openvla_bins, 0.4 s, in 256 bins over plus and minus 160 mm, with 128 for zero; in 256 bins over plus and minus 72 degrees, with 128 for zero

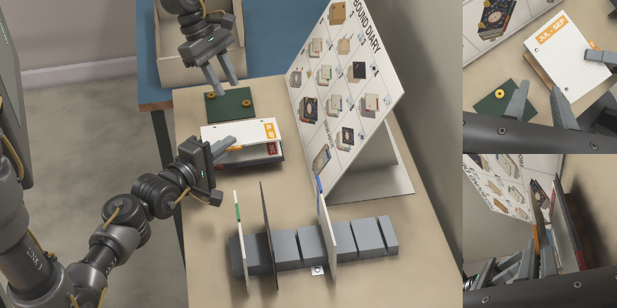R -4 -20 1512, 67 -48 57, 11 82 57, 4. L -12 -146 1567, 42 83 36, -69 55 -48, 32. Base. Camera 1100, -9 -72 -69

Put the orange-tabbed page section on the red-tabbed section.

129 135 135 128 128 128 0 128 128 128 128 128 128 74 128 128 128
